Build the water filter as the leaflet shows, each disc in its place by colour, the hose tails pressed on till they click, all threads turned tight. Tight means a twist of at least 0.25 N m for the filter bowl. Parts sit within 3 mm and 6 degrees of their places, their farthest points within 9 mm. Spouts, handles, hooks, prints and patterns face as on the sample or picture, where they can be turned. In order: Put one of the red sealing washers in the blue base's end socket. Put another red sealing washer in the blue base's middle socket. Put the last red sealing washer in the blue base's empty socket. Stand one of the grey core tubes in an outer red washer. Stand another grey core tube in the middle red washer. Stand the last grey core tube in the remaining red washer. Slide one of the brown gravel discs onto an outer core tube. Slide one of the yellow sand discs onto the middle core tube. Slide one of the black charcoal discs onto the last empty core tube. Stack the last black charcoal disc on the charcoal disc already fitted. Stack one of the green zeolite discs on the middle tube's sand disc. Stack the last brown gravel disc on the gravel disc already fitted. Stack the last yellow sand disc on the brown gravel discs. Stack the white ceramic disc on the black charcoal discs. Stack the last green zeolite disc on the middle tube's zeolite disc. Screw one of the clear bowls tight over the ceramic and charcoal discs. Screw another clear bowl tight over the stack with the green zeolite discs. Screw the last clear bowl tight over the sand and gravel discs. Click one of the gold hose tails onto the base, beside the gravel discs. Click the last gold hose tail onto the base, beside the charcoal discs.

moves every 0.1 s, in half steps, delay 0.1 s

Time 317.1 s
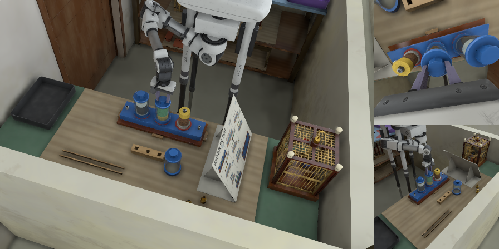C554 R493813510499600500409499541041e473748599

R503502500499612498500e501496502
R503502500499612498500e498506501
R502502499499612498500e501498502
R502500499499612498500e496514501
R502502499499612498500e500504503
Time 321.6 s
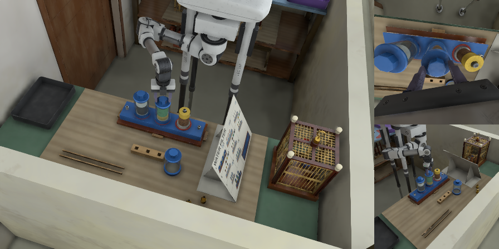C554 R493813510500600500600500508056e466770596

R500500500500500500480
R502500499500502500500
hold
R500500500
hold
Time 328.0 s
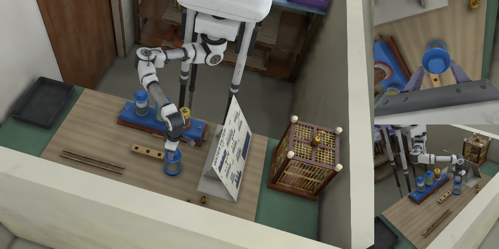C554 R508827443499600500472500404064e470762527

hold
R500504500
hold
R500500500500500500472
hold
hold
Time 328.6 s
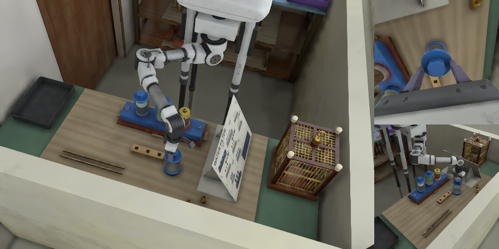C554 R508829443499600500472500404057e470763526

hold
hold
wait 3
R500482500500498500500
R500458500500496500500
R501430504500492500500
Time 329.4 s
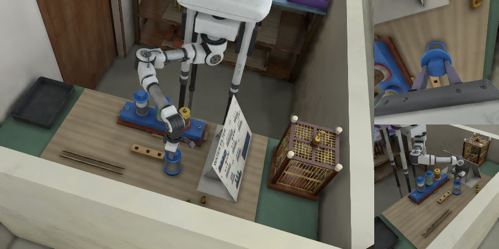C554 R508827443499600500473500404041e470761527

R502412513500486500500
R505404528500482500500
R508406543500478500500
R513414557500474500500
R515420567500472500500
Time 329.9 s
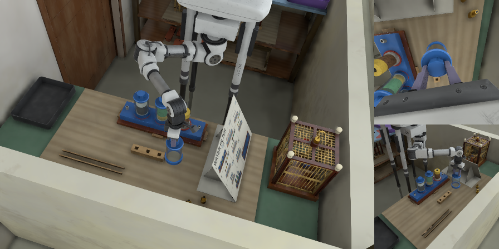C554 R510804450500600500487500401041e470751534

R515430577500470500500
R517436583502468499500
R517442588502468499500
R518448590500466500500
R518452592501466502500
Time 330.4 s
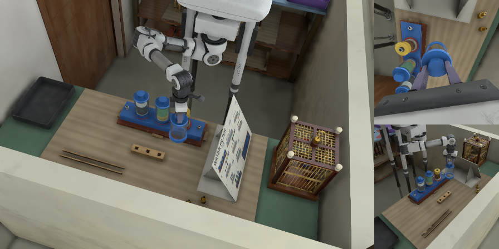C554 R514787471500600499515499401041e468746550

R519454594503466500500
R519460594502466499500
R518470592500466500500
R516488582500468500500e501498565
R513506564502472499500e503494561
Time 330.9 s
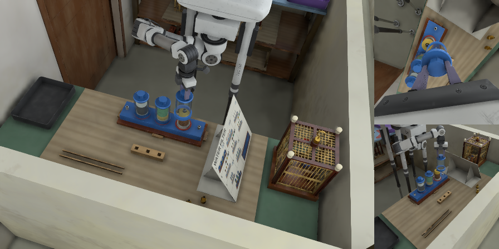C554 R518777495499600499545500411041e466747566

R509520538502480499500e501504533
R505526514
R501518502500496500500
R500506500
hold
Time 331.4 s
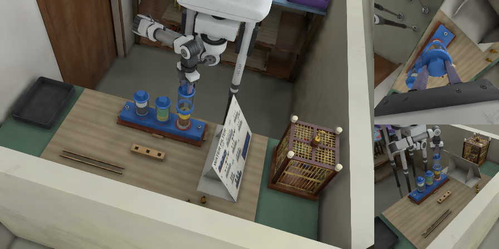C554 R520781502500600500555500417041e466748571

hold
R502508499
R504520499
R503534500
R500548500
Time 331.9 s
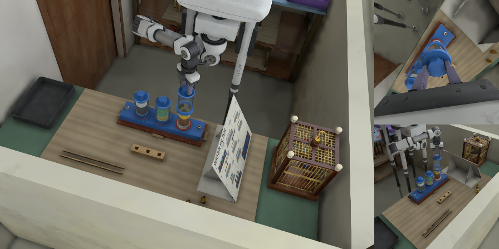C554 R520783502500600500556500417041e465749570

R500562500
R500572500
R500572500e492530506
R500566500
R500554500
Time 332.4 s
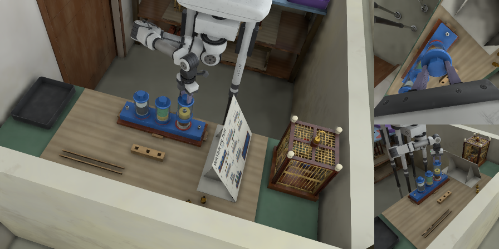C554 R520802502500600500556500417041e463758571

R500544500
R500530500
R501518502
R501510502
R500508500
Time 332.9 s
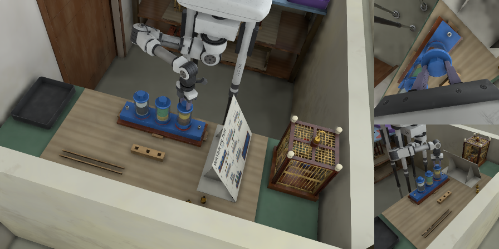C554 R520811502499600500556500417041e462762571

hold
hold
R501506502502546499500
R501506502502594499500
R502506503502616499500
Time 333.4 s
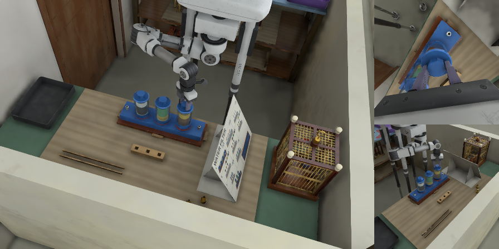C554 R520811502499600500537500407041e463758572

R502504503502616499500
R502504503502616499500
R503504505500618500500
R505504504500618500500e507478507
R505504504502616499500e499504498
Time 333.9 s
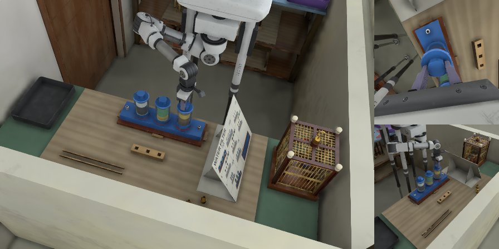C554 R520811502500600500438500421041e467747576

R505504504502616499500e499502498
R507504503502618499500e499500498
R506504501502618499500e500496497
R506502501500616497500e498508497
R507502500499616498500e498506497
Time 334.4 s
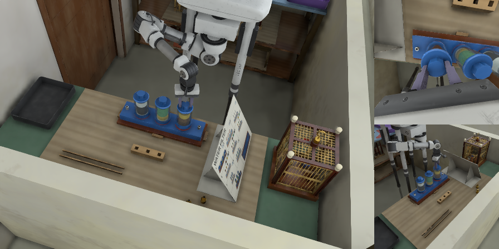C554 R521811502499600500401499513041e466747575

R506502498499616498500e497510492
R506502498500618497500e500498497
R506502498500618497500e501500494
R505502497500616497500e497508495
R505502497499616498500e498504497
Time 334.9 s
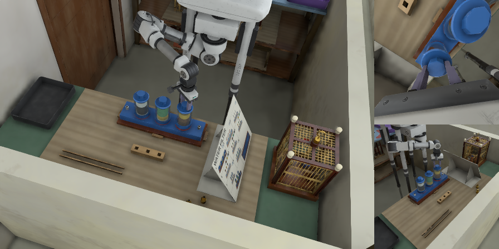C554 R521811502499600500461500592041e466748574

R504500495499618498500
R504500495499610498500e517460507
R502500496499572498500
hold
hold
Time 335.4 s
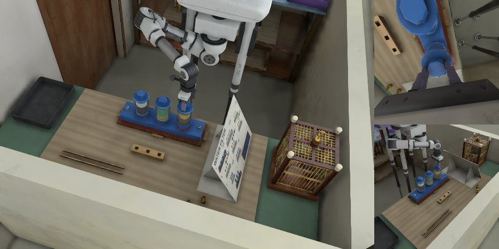C554 R521812502499600500540500592041e469742575

hold
R503502498499500498515
hold
hold
hold
hold
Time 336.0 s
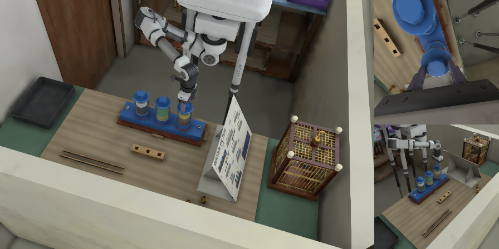C554 R521812501500600500542500591056e469742575

hold
R500500500500476500500
R500500500500434500500
R500500500500402500500
R500498500500392500500
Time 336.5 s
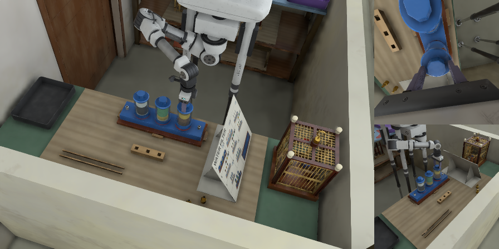C554 R521812502500600500513500599056e466747574

R501500502500390500500
R500500503498390501500e482558488
R498500501498388501500
R498500501500390500500
R498502501500390500500
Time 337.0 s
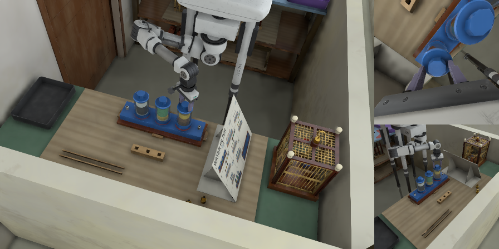C554 R521812502500600500424500565056e462761571

R498500501500390500500
R498500501500388500500e498516497
R497500500500388500500e500506497
R497500500498390501500e502504499
R499500498498390501500e500500500
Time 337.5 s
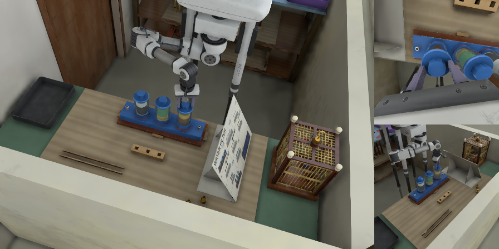C554 R521812502500600500404500471056e461767570

R498500501500390500500e500504500
R498500501500390500500e502494503
R499500498500390500500
R499500498500388500500e500498500
R499500498500388500500e500500500
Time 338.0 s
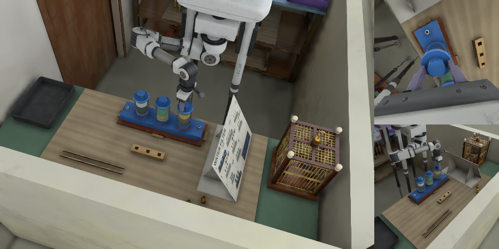C554 R520812502500600500471500404056e461767570

R500500500500390500500e500496503
R502500499500390500500e499500498
R499500498500390500500e501504494
R499500498500388500500e502494499
R502500499500388500500
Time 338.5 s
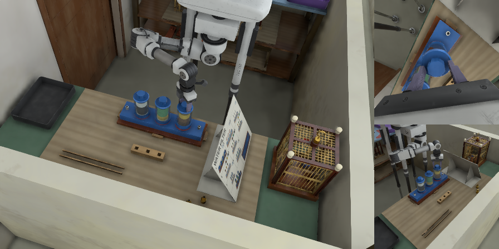C554 R520812502500600500565500424056e461767570

R502500499498390501500e500494503
R502500499498390501500e500498500
R501500502500414500500
R501500502500454500500
hold
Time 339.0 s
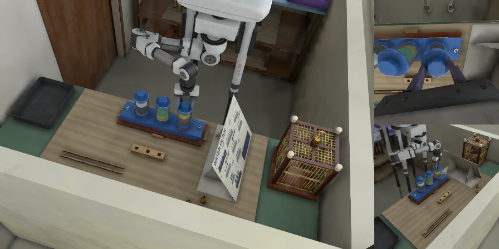C554 R521812502500600500600500498056e461768569

hold
R500500500500502500480
hold
hold
hold
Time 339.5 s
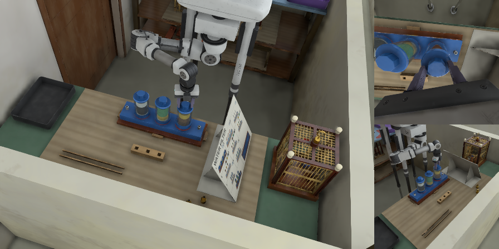C554 R521812501500600500600500503041e461769569

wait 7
R497500500
hold
hold
R497500500500544500500
R497500500500588500500e506458515
R498500501502610499500
R497500502502612499500
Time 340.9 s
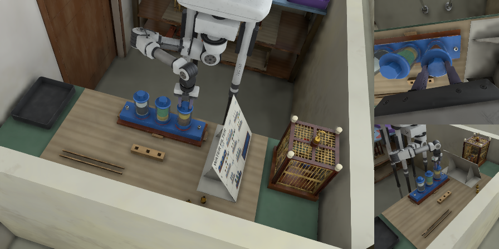C554 R520812502500600500594500465041e462762571

R497502502502612499500
R498502501500612500500
R498502501500612500500
R500502503500612500500
R500502503500610500500e512466511
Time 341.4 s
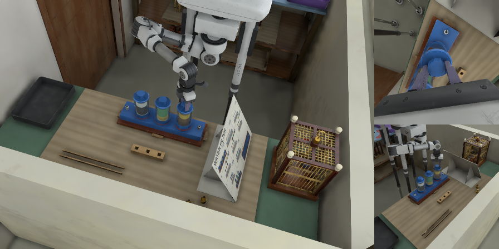C554 R520812502500600500520500402041e465750575

R500502503500610500500e507482507
R500502503500610500500e501498502
R501502502502610499500e500498500
R501502502502610499500e499502498
R501502502502612499500e502498499
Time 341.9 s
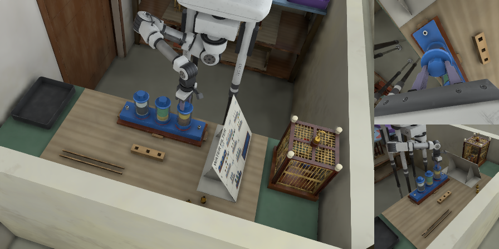C554 R520812502500600500429500429041e466748576

R501502502502612499500e499504498
R500502500502610499500e500498500
R502502499502610499500e498502497
R502502499502612499500e499498498
R502502499499612498500e496512498
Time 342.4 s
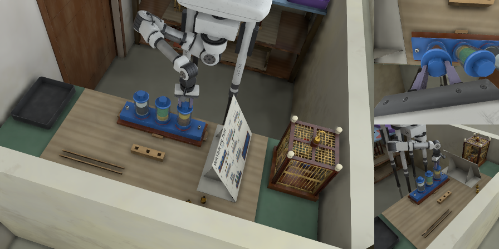C554 R521812502499600500402499521041e466747575

R502502499499610498500e500502503
R500502497499610498500e497510500
R499502498499612498500e503498500
R499502498499612498500e499508498
R499502498499610498500e502496503
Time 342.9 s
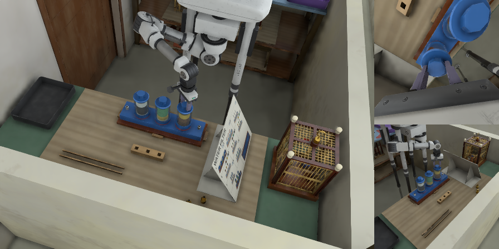C554 R521812502499600500456500590041e466747575

R499502498499610498500
R499502498500604500515e504490502
R499502498500566500500e494514499
R499500498500526500500
hold
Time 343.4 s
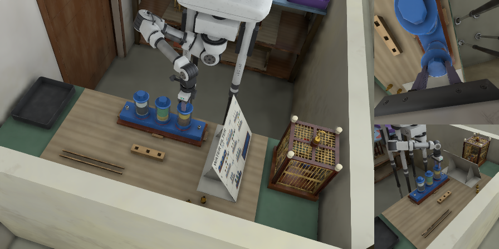C554 R521812502500600500541500591041e467746575

hold
hold
R500500500500492500500
R501500502500456500500
R501500502500416500500
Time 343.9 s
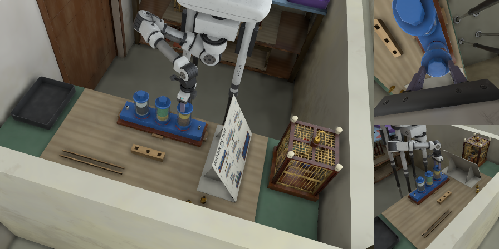C554 R521812502500600500538500592056e466748574

R498500501500394500500
R498500501500390500500e480558492
R500500500500388500500
R501500502500388500500
R498500501500390500500
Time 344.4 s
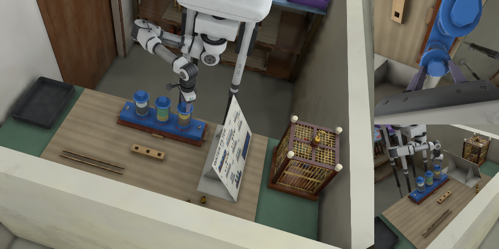C554 R521812502500600500455500590056e463759572

R498502501500390500500
R498500501500390500500e495524496
R498500501498388501500e500508500
R498500501498388501500e500508500
R500500500500390500500e500498503
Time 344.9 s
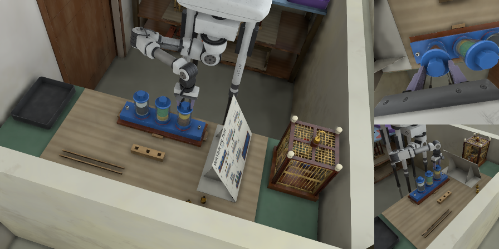C554 R520812502500600500401500511056e461767570

R499500498502390499500e499504498
R497500500500390500500e502490506
R499500498500390500500
R500500500500390500500e499508496
R499500498500388500500e498504501
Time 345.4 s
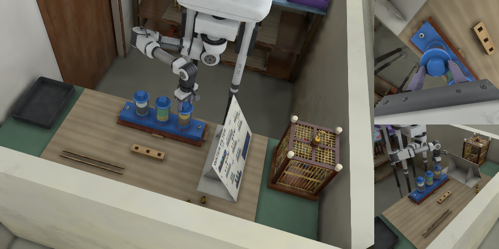C554 R520812502500600500444500417056e461768570

R499500498500388500500e498502501
R500500500500390500500e501492502
R502500499500390500500e499502498
R499500498500390500500e500496503
R500500497500388500500e498498501
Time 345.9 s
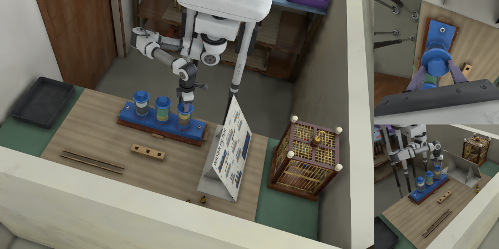C554 R520812502500600500530500405056e461767570

R500500500500388500500e500502497
R502500499500388500500e500494500
R502500499500390500500
R502500499498398501500e498510497
R502500499500434500500e497504500
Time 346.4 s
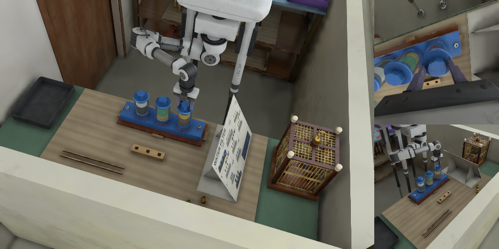C554 R520812502500600500599500483056e461769569

R500500500500474500500
hold
R500500500500500500480
hold
hold
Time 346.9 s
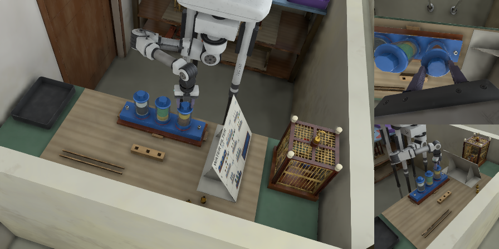C554 R520812501500600500600500504056e461768569

hold
hold
hold
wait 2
R498500501500544500500
R497502502500590500500
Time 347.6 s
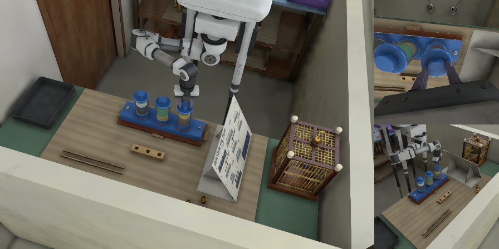C554 R521812501500600500600500501041e461768569

R497502502500610500500
R497502502500610500500
R498502501500612500500e513446515
R498502501502612499500
R500502503502612499500
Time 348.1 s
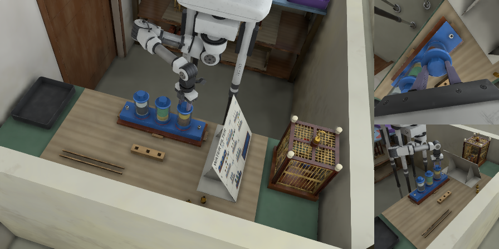C554 R520812502500600500549500413041e464755574

R500502503502612499500
R500502503502612499500e513468508
R501502502503610500500e504484502
R501502502503610500500e499498498
R501502502502610499500e502498496
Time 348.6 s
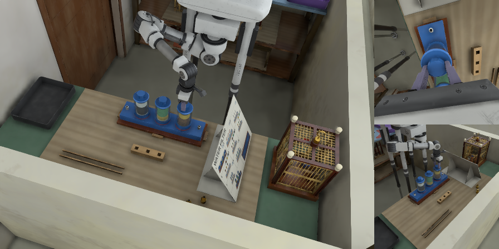C554 R520812502500600499462499408041e466748576

R501502502502612499500e499502498
R501502502502612499500e500498497
R502502499502610499500e496504498
R502502499502610499500e499500496
R502502499500610497500e499504498
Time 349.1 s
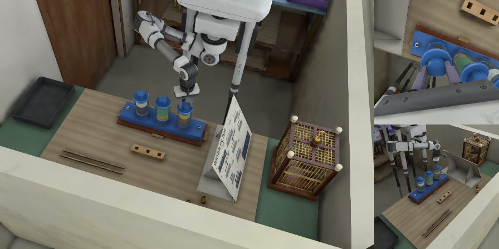C554 R520813502499600500400499492041e466747575

R502502499500612497500e500500500
R500502497499612498500e495514496
R500502497499610498500e500504497
R500502497499610498500e497510500
R500502497499612498500e503498500
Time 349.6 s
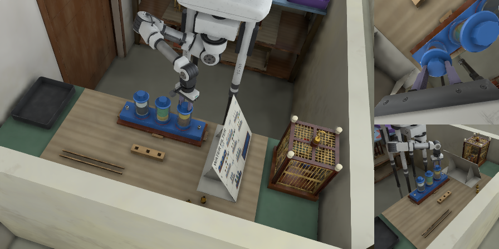C554 R521813502499600500439499579041e466748575

R500502497499612498500e497510500
R498502497499610498500e503498500
R498502497499610498500
R498502497500604500515e510472508
R499502498500568500500
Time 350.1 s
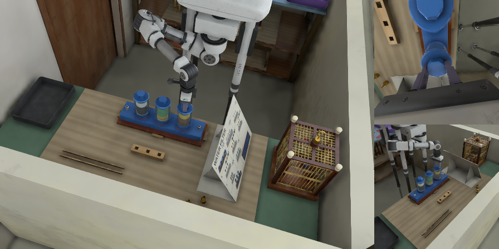C554 R521813502500600500523500597041e467745575

Re500502500
hold
R500500500500500500500
hold
R500500500500492500500
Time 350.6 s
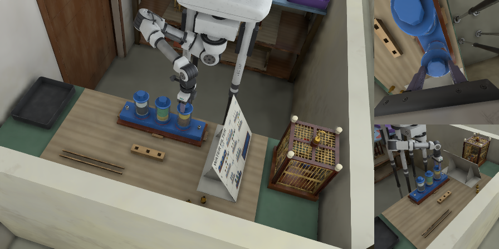C554 R521813502500600500543500590056e468744575

R500500500500456500500
R500500500500416500500
R500500500498394501500
R498500501498388501500e482556491
R500500503500388500500
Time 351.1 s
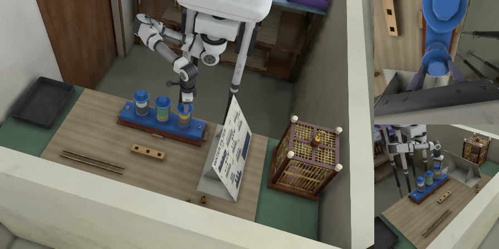C554 R521813502500600500474500597056e464754574

R500500503500390500500
R500500500500390500500
R500500500500390500500
R498500501500390500500
R498500501498388501500
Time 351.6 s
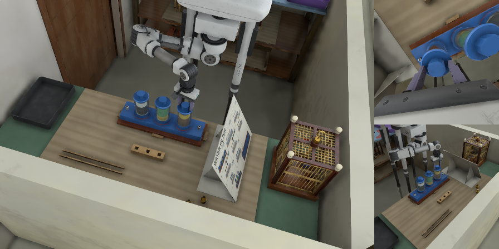C554 R521813502500600500405500531056e461766571

R498500501498388501500e500510497
R498500501500390500500
R497500500500390500500e502488506
R499500498500390500500
R499500498500390500500e500494503
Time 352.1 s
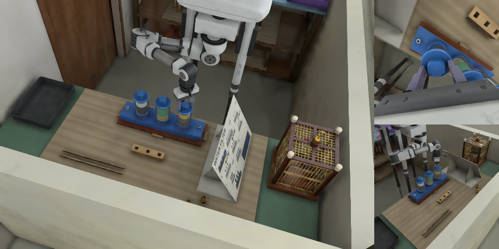C554 R520813502500600500422500437056e461767571

R500500500500388500500e500498503
R497500500498388501500
R499500498500390500500e500500497
R500502497500390500500e500498497
R500500497500390500500e500490503
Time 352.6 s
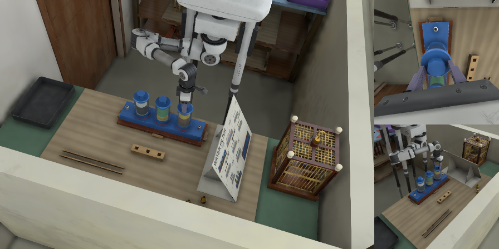C554 R520813502500600500511500401056e461768570

R502500499500388500500e499500498
R500500500500388500500
R502500499500390500500e499500498
R500500497498390501500e500496500
R500500500498390501500e502488503
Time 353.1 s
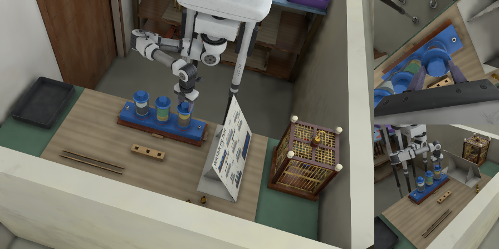C554 R520813501500600500584500446056e461769570

R501500502500396500500e501494502
R500500500501434502500
R502500499500474500500
hold
R498500501500500500480
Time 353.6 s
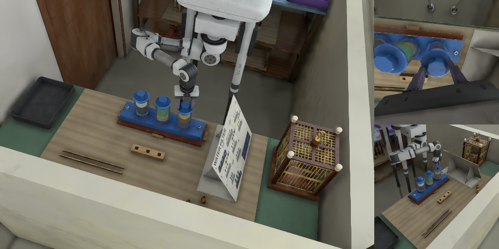C554 R520813501500600500600500504056e461768570

hold
R500500500
hold
hold
hold
